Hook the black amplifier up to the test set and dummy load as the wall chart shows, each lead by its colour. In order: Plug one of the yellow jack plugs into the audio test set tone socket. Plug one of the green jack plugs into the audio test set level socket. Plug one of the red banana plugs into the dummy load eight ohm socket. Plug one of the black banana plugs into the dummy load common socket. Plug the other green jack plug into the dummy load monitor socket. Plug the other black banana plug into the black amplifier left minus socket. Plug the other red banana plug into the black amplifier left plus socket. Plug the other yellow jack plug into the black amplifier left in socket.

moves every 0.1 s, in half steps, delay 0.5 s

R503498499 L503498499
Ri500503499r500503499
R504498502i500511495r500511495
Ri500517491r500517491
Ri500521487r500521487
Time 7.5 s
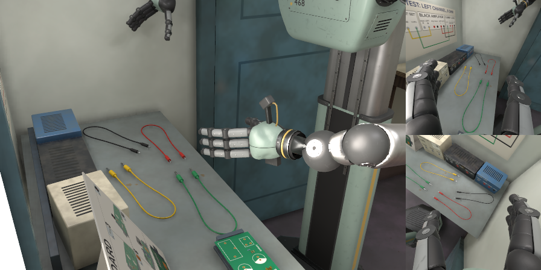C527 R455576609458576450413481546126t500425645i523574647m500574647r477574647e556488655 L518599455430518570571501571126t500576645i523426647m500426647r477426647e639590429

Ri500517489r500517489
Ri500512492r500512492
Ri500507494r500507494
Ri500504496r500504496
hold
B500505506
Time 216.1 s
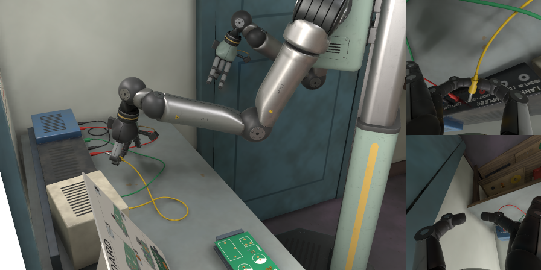C527 R514625629460591507494505400024t500478629i523603629m500520631r477602629e609625627 L440651514471596504482498402007t500514627i523400632m500490629r477397628e542621508

L521524487496468459500
L516524487494468463500
L502526486493474471500
L486528483493482480500
L475524483497490488500
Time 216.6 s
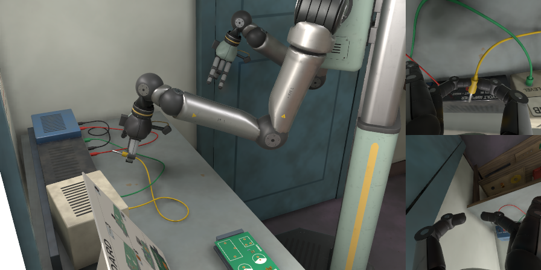C527 R514626629460591507494505400024t500478629i523603629m500520631r477602629e609625627 L448649510475597497518502402007t500514627i523400632m500490629r477397628e546623504

L470518483
L477510488
L484502491
L491498496
L496498498
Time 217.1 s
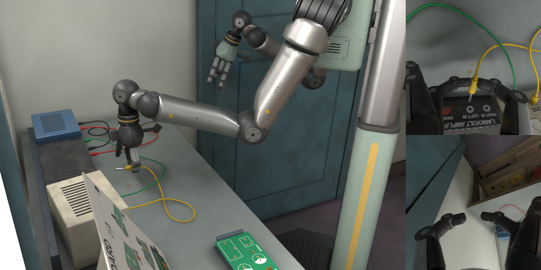C527 R514625629460591507494505400024t500478629i523603629m500520631r477602629e609625627 L449657506504599489540488409007t500514627i523400632m500490629r477397628e533617502

hold
hold
hold
hold
hold
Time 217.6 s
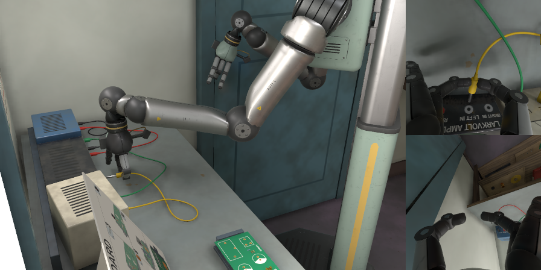C527 R514625629460591507494505400024t500478629i523603629m500520631r477602629e609625627 L443660503505599489540488409007t500514627i523400632m500490629r477397628e529615501

L500498500
L498498499
L496498498
L495498496
L493498495
L492498494
L492498494
L492496494
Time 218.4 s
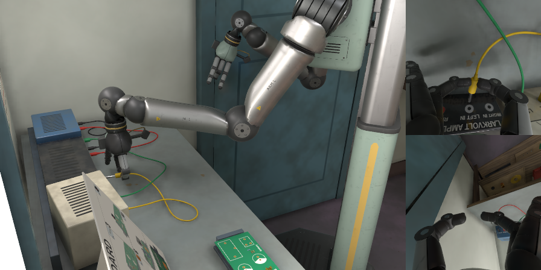C527 R514626629460591507494505400024t500478629i523603629m500520631r477602629e609625627 L443660503505599489540488409007t500514627i523400632m500490629r477397628e529615501

L492496494501500503500
L493498497505500504500
L493498497507500503500
L493498497507500503500
L492498494507500503500
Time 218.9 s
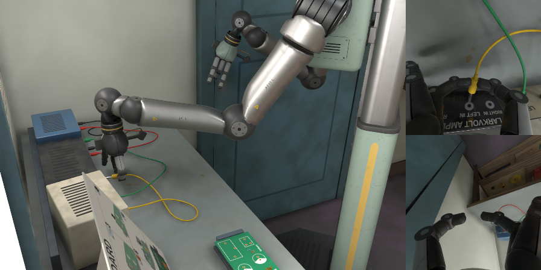C527 R514625629460591507494505400024t500478629i523603629m500520631r477602629e609625627 L440660502505599489540488409007t500514627i523400631m500490629r477397628e526613500

L492498494507500503500
L493498497507498505500
L491498496507498505500
L503498499498500499500
hold
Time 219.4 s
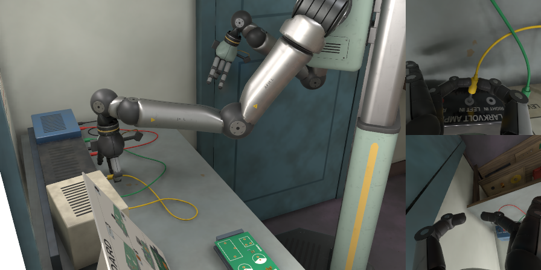C527 R514625629460591507494505400024t500478629i523603629m500520631r477602629e609625627 L438660501503600494540493409007t500514627i523400631m500490629r477397628e526613501

hold
hold
hold
hold
L501498498504500502500
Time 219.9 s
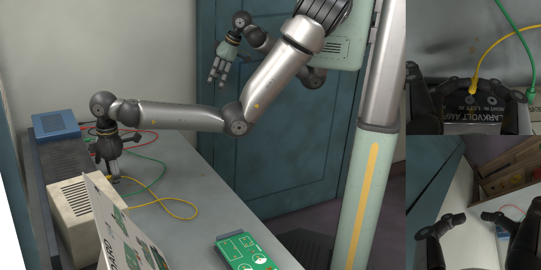C527 R514626629460591507494505400024t500478629i523603629m500520631r477602629e609625627 L437660500501600497541497409007t500514627i523400631m500490629r477397628e526613501

L499498497515500506500
L497500497518500508500
L495498496502500501500
L493496495487500495500
L493498495498500499500
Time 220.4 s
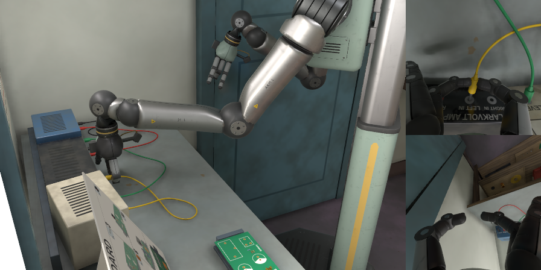C527 R514625629460591507494505400024t500478629i523603629m500520631r477602629e609625627 L437660500501600498541497409007t500514627i523400631m500490629r477397628e526613502

L493498495513500505500
L493496495502500501500
L493496495485500494500
L493498495487500495500
hold
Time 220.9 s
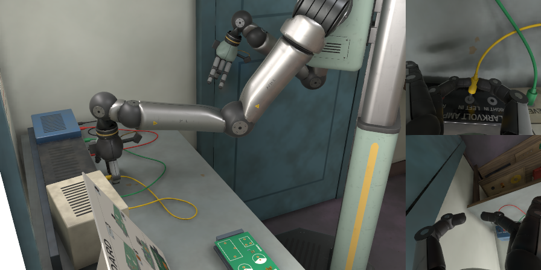C527 R514625629460591507494505400024t500478629i523603629m500520631r477602629e609625627 L437660500500600501540501408007t500514627i523400631m500490629r477397628e526613502

hold
L501498498
L501496498
L506496501
L512496503
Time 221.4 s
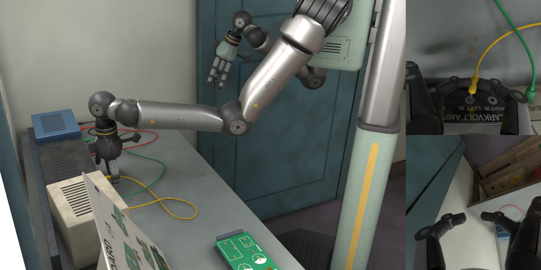C527 R514626629460591507494505400024t500478629i523603629m500520631r477602629e609625627 L436660500502600498540497408007t500514627i523399631m500490629r477397628e525612501

L514498504
hold
L506498502
L504498502
hold
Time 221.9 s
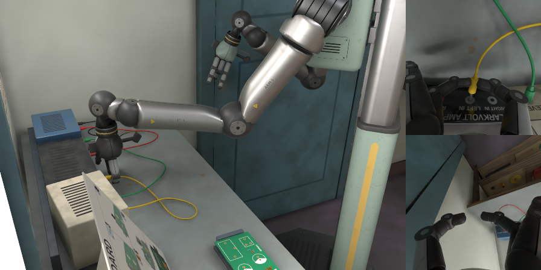C527 R514626629460591507494505400024t500478629i523603629m500520631r477602629e609625627 L437660500501600498540497408007t500514627i523399631m500490629r477397628e526613502

hold
hold
hold
hold
hold
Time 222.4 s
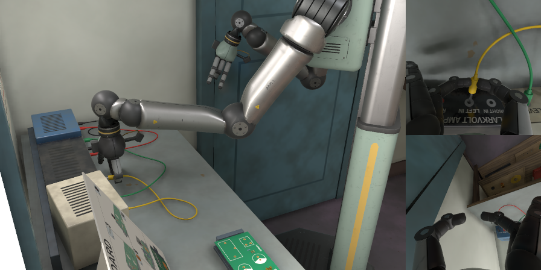C527 R514626629460591507494505400024t500478629i523603629m500520631r477602629e609625627 L438660501502600498540497408006t500514627i523399631m500490629r477397628e527614502

L502496501
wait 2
L502498501
L502500501498500499500
L502500501494500498500
L501500498492498499500
L501502498490498498500
L499502497
L495500496
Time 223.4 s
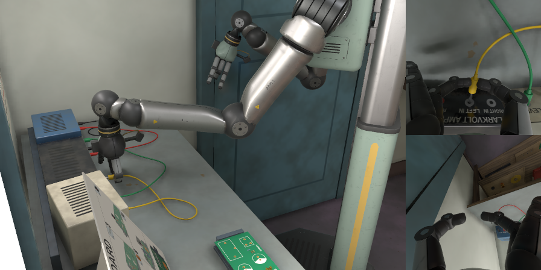C527 R514625629460591507494505400024t500478629i523603629m500520631r477602629e609625627 L438660501502600497540497408006t500514627i523399631m500490629r477397628e527614502

L493498495504500502500
L493500495507500503500
L493500495507500503500
L490498493507500503500
L502498501500500500500
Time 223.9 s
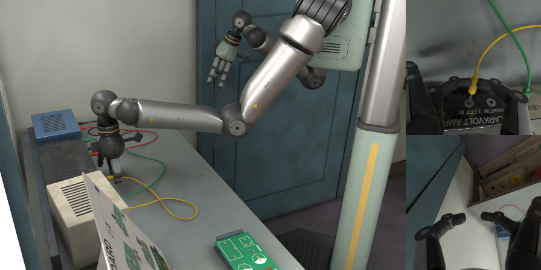C527 R514625629460591507494505400024t500478629i523603629m500520631r477602629e609625627 L438661500504600491541491409007t500514627i523399631m500490629r477397628e526613500

L502498501
hold
hold
hold
hold
